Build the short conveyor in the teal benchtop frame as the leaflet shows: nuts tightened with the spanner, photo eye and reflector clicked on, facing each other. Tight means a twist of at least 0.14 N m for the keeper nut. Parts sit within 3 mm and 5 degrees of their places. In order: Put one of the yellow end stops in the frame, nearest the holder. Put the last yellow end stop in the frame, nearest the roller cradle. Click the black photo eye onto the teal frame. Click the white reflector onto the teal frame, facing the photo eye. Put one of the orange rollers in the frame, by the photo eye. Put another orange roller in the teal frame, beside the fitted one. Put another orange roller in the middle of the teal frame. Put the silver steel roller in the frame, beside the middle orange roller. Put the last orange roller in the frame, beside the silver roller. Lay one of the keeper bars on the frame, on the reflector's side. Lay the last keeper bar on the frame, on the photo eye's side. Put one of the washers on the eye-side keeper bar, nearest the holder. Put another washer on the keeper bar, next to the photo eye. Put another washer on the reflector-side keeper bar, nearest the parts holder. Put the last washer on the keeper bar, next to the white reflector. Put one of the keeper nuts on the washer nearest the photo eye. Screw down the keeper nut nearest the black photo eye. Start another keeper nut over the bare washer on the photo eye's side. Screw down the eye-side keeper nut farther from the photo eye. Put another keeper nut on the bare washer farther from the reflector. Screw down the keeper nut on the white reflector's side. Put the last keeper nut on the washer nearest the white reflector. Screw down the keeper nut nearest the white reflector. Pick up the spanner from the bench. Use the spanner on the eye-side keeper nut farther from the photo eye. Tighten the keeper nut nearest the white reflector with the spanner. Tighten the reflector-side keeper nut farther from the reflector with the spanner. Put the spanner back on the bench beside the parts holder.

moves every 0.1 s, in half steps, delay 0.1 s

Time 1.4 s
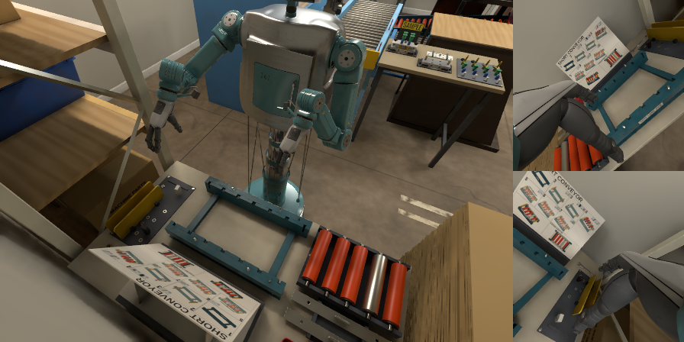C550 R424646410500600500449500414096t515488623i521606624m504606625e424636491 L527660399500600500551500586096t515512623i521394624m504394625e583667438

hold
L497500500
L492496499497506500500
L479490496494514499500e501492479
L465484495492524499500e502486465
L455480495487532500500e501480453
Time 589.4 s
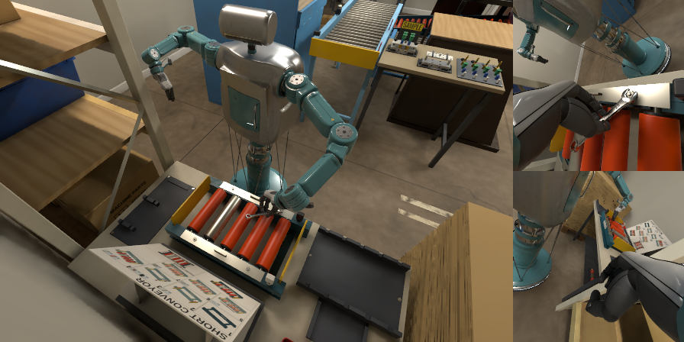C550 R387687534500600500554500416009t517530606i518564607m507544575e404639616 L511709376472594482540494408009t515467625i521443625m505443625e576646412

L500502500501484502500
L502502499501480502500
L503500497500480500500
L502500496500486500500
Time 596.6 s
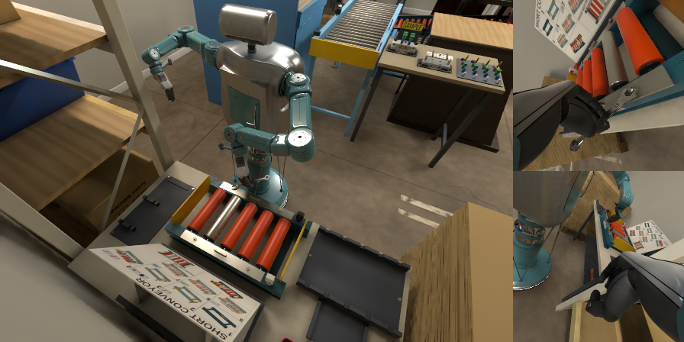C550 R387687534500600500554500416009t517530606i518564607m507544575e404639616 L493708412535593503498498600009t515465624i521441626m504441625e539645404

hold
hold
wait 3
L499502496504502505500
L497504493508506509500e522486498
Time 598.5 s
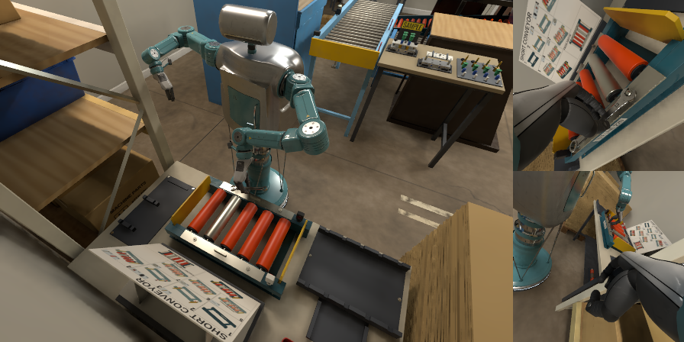C550 R387687534500600500554500416009t517530606i518564607m507544575e404639616 L491709405531595494536494593009t516465624i521441626m504442625e549636404

L497500493501512502500
L499500496
hold
hold
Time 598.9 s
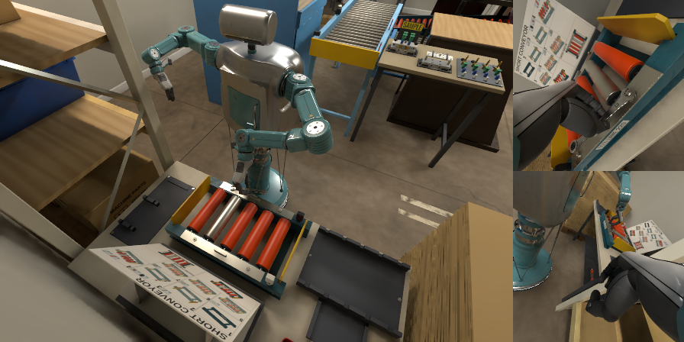C550 R387687534500600500554500416009t517530606i518564607m507544575e404639616 L491709403530595492545493589009t516466624i521441626m504442625e552636404

hold
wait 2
L501500502499492498500
L502500506499486498500t499489496i500508497m500502499
L502500506500488500500
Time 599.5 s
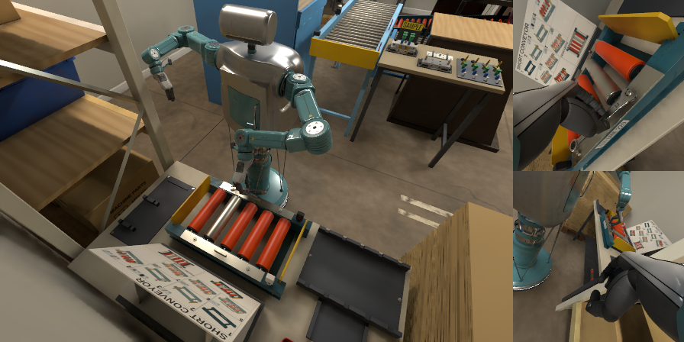C550 R387687534500600500554500416009t517530606i518564607m507544575e404639616 L491709404531595493541494591009t516466624i521441626m504442625e551636404

L503498503500492500500
L505498503500496500500
L507498502500498500500
L510498502
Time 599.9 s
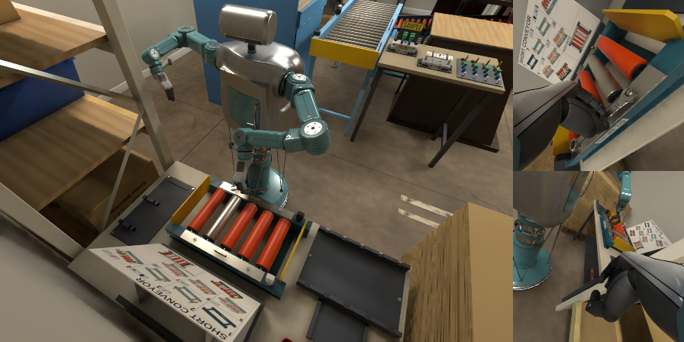C550 R387687534500600500554500416009t517530606i518564607m507544575e404639616 L492709405531595494536494593009t515465624i521441625m504441625e550637404

L511496501500498500500
L511496501
L508496501
L506496501
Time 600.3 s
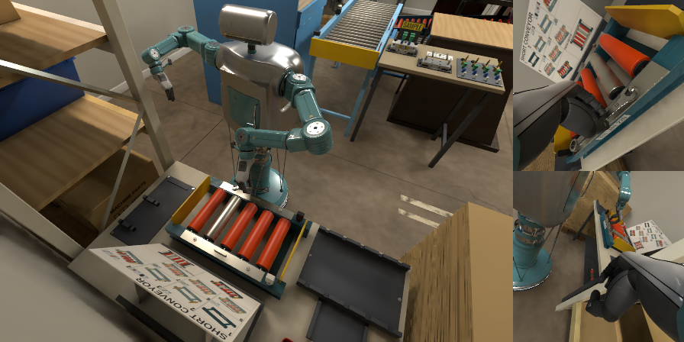C550 R387687534500600500554500416009t517530606i518564607m507544575e404639616 L494708405531595494535494593009t515465624i521441625m504441625e552637404

L504498499
L503498500
hold
hold
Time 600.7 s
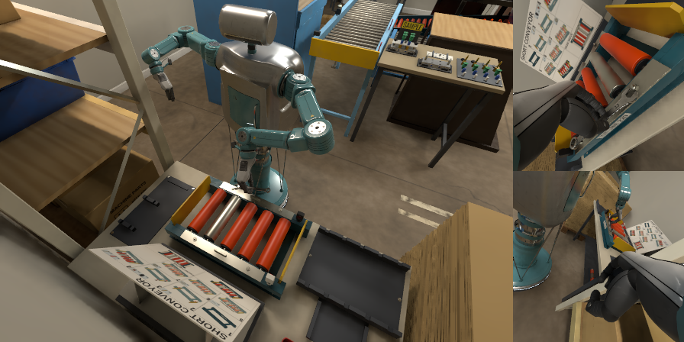C550 R387687534500600500554500416009t517530606i518564607m507544575e404639616 L495708405531595494535494593009t515465624i521442625m504441625e553636404

hold
L500482500
L500462500
L500454500
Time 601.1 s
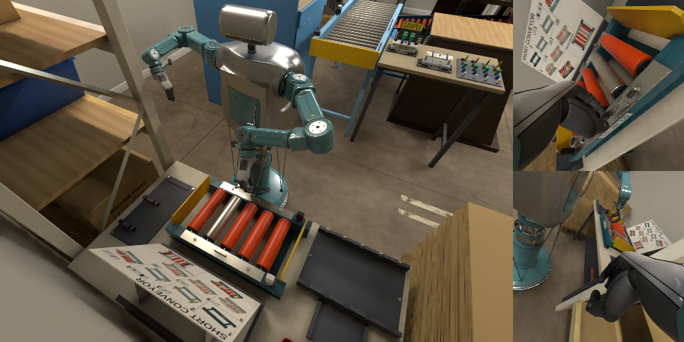C550 R387687534500600500554500416009t517530606i518564607m507544575e404639616 L495705405531595494535494593009t514465624i521442625m504441625e553636404

L498456501
L500464500
L500474500t502490498m500504499
L500488500
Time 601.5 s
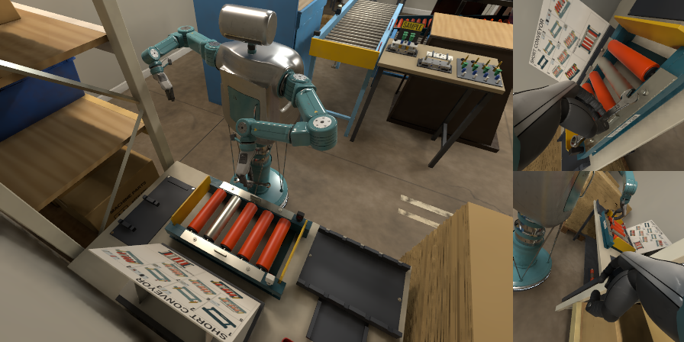C550 R387687534500600500554500416009t517530606i518564607m507544575e404639616 L495697405531595494535494593009t514465624i521442625m504440625e555632405

hold
hold
hold
L500500500500498500500 B502500496
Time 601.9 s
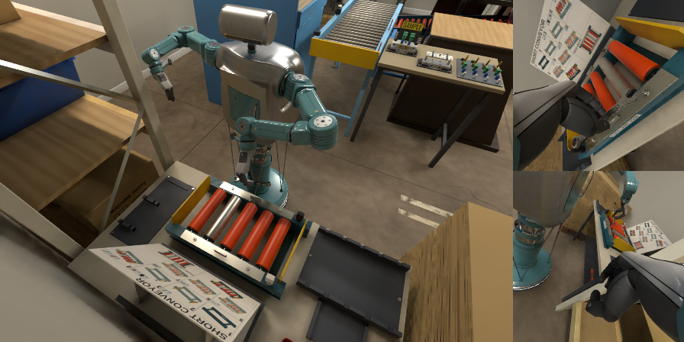C550 R387687534500600500554500416009t517530606i518564607m507544575e404639616 L494696405531595494535494593009t515466625i521442625m504441625e555632405

B509500483
B519499466
B527498451
Lt501489496i499507498 B533498441
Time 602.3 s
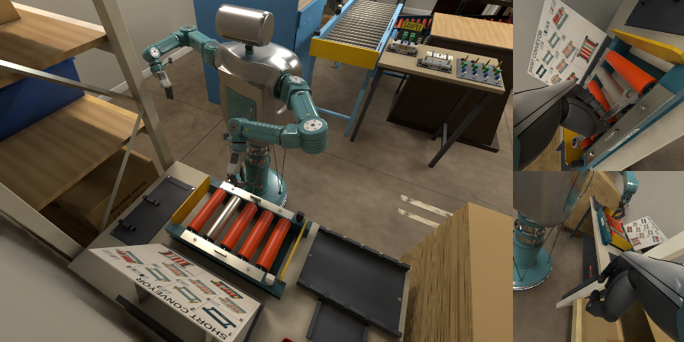C550 R385687539500600500548500412009t517530606i518564607m507544575e406639618 L482696402530595492541494591009t515466625i521442625m504441625e546632399

B535498436
B534498437
B530498444
B524498457
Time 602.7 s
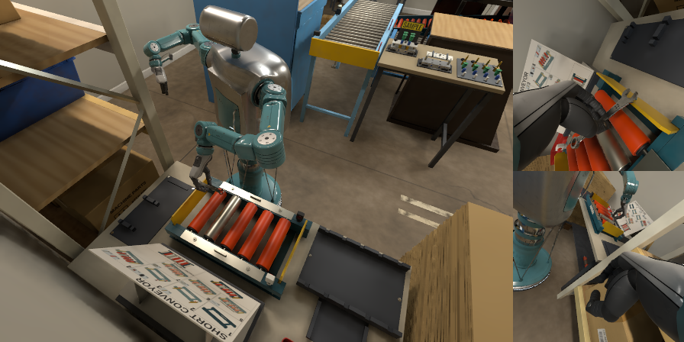C550 R377687551500600500530500405009t517530606i518564607m507544575e414639625 L448696398529595487558494582009t515465624i521442626m504441625e510632384

B515499473
B506500489
hold
hold
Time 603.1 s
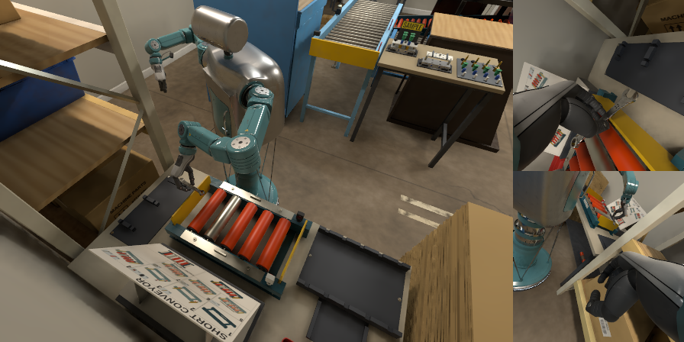C550 R375687556500600500524500403009t517530606i518564607m507544575e418639627 L434696398528595485563494577009t515465624i521442626m504441625e492632379

hold
hold
hold
L503498497500498500500
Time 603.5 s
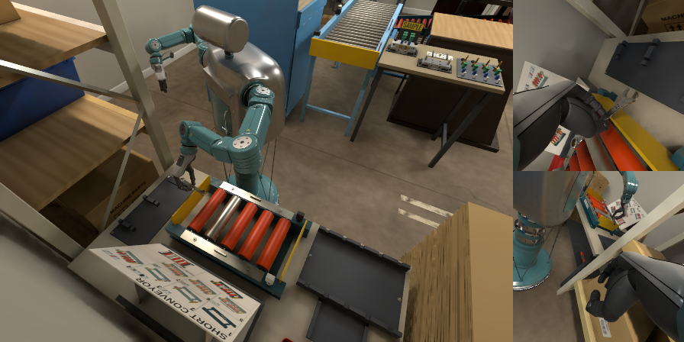C550 R376687556500600500524500403009t517530606i518564607m507544575e418639627 L435696399528595485563494577009t515465624i521442625m504441625e492632379

L516496485500484500500
L533492468500466500500
L549492453500448500500
L560492441502438499500
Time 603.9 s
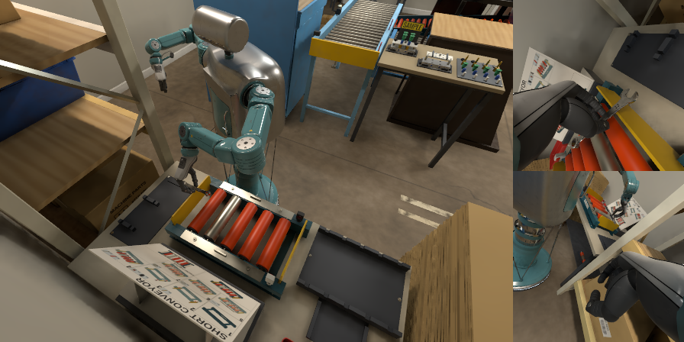C550 R376687556500600500524500403009t517530606i518564607m507544575e417639627 L440695394530595490549494587009t515465624i521442625m504441625e495632379

L565496437502434499500
L567500436500432500500e550502498
L568506435500432500500e545502502
L567508436500432500500
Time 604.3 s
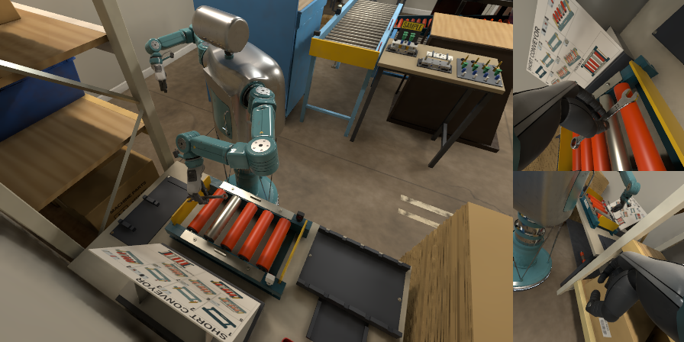C550 R376687556500600500524500403009t517530606i518564607m507544575e417639627 L454695381531595506503493600009t515465624i521442626m504441625e505633378

L568510438500432500500
L568512438500432500500
L569512436500432500500
L568512438500434500500
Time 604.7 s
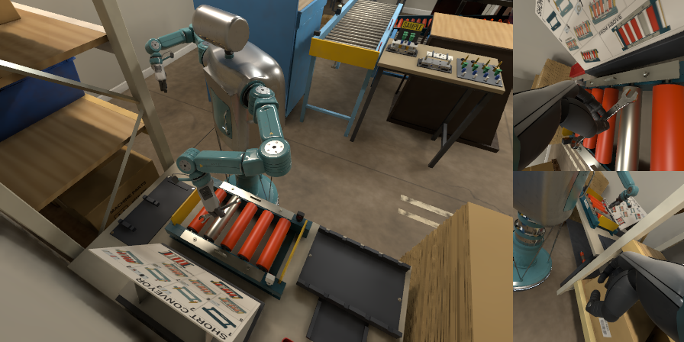C550 R376687556500600500524500403009t517530606i518564607m507544575e417638627 L468697368523595521454492588009t515465624i521442626m504441625e515635378

L568512438500434500500
L568510438500434500500
L571512438500434500500
L568512440500434500500
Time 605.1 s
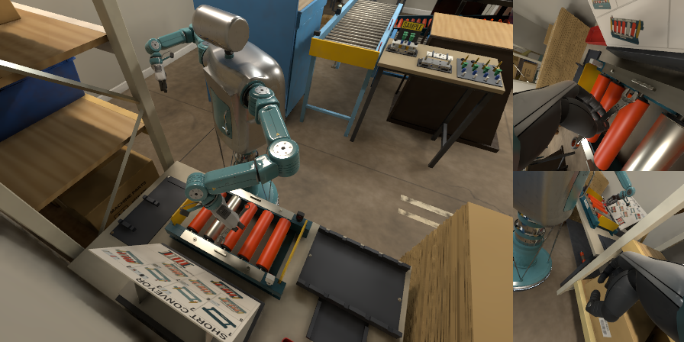C550 R376687556500600500524500403009t517530606i518564607m507544575e417638627 L482699355510595530418491556009t515465624i521442626m504441625e522636380

L563512447500440500500
L552512456498450501500
L535518470497468500500
L516522485499486498500
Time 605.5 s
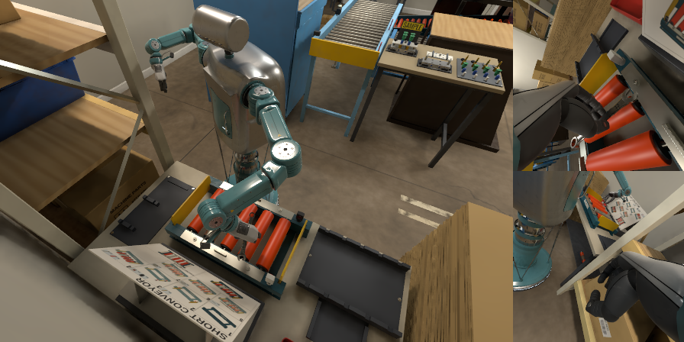C550 R376687556500600500524500403009t517530606i518564607m507544575e417638627 L494702345496595532402490518009t515465624i521442626m504441625e524638380

L505516493
L502506499
hold
hold
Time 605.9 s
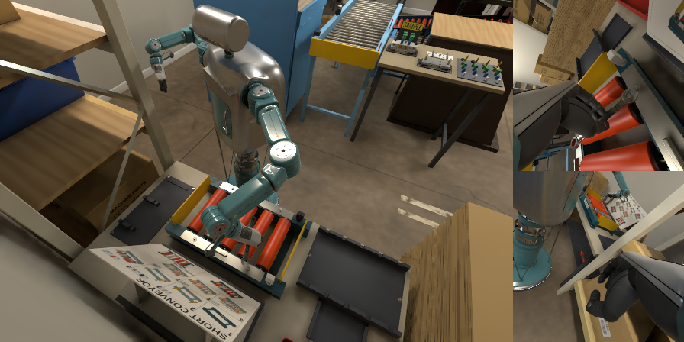C550 R376687556500600500524500403009t517530606i518564607m507544575e417638627 L495705344496595532402491515009t515465624i521442626m504441625e523639380

Lt502490497m500504497
hold
hold
L500500500
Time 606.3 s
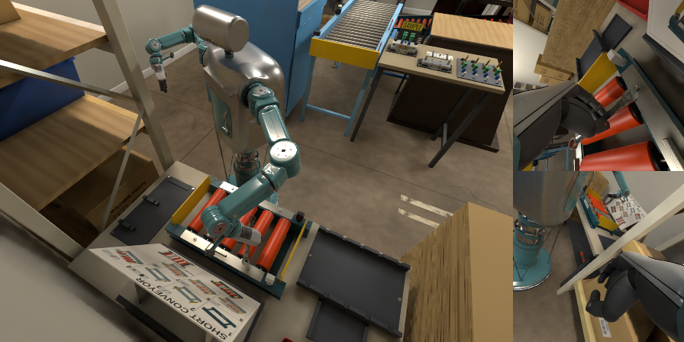C550 R376687556500600500524500403009t517530606i518564607m507544575e417638627 L495705344496595532402491515009t516466624i521442626m504442624e523639380

hold
hold
L501504502497494500500
L503508503496490498500
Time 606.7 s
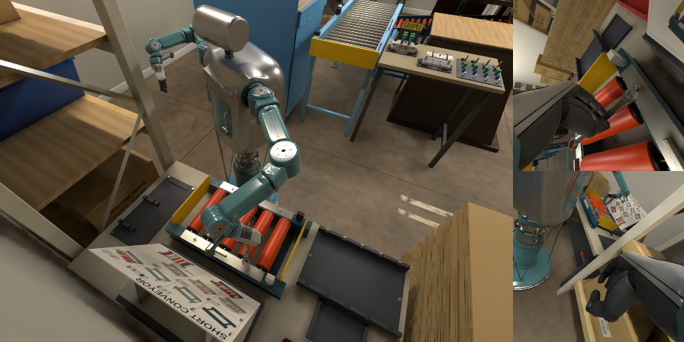C550 R376687556500600500524500403009t517530606i518564607m507544575e417638627 L495705344496595531402491515009t516466624i521442626m504442624e523639380

L503510503
L500510500
L499508498t500489497m500503500
L499504498
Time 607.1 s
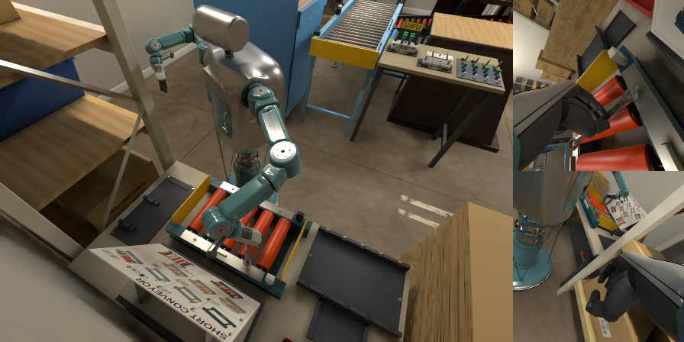C550 R376687556500600500524500403009t517530606i518564607m507544575e417638627 L495707344496595530401492511009t516466624i521442626m504442624e523639380

L496502498
L495500497
L492500496500496500500
L492500496500492500500e487494497
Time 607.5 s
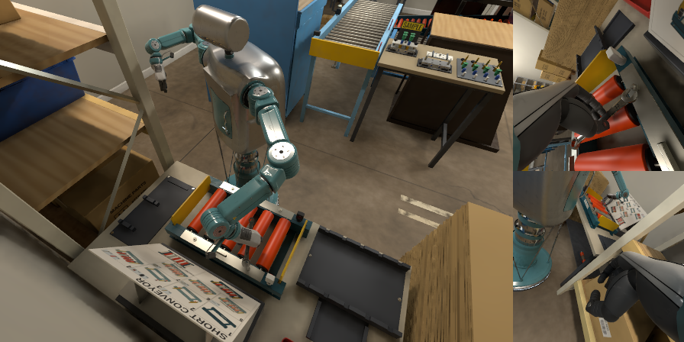C550 R376687556500600500524500403009t517530606i518564607m507544575e417638627 L494708343496595530401492511009t515465624i521442626m504441625e522639380

L489500499500484500500
L487500497500478500500
L485500497500474500500
L481500495500470500500
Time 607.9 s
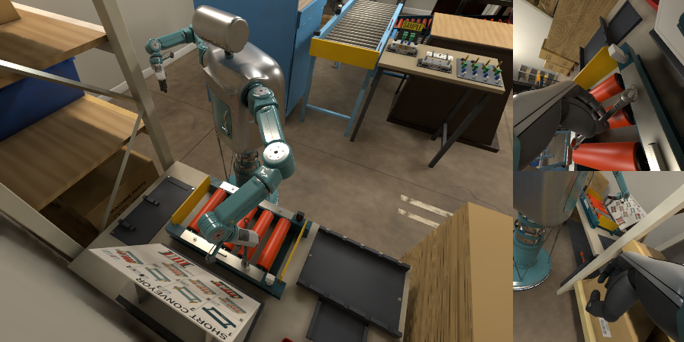C550 R376687556500600500524500403009t517530606i518564607m507544575e417639627 L492708343492595529400492498009t515465624i521442626m504441625e518639379

L481500495500466500500
L482500494500468500500
L484500493500472500500
L487500493500476500500
